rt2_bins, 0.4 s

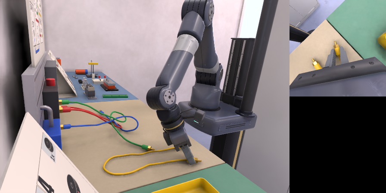R 378 301 865, -45 23 -86, 45 89 0, 16. Base. Camera 755 705 1209, -42 -86 -27, -90 42 7

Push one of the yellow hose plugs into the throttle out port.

0 129 127 133 128 128 128 253 128 128 128
